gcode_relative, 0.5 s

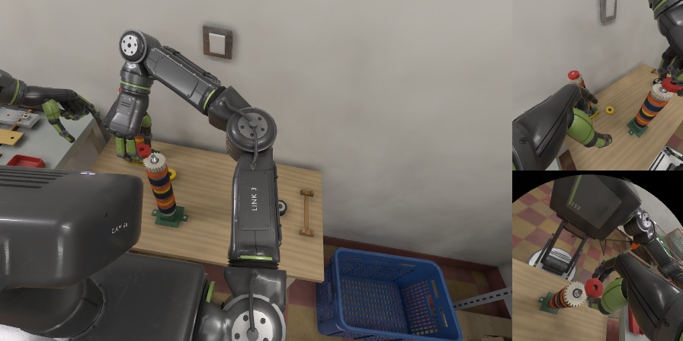R 378 87 361, 0 0 -100, -98 17 0, 34, tips 16 21 124, 24 70 125, 6 70 125, -10 43 56, -22 42 51. L 437 261 337, -17 -47 -87, -94 35 0, 48, tips 15 -4 125, 15 -90 126, 6 -43 74, -10 -41 66, -22 -39 59. Base. Camera -17 -174 868, 61 -3 -79, 11 -99 13

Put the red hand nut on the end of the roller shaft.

T1 G91 G1 X5.9 Y-10.4 Z-3.9 A0.0 B0.0 C0.0 S19.3
T2 G91 G1 X0.0 Y0.0 Z0.0 A0.0 B0.0 C0.0 S47.4
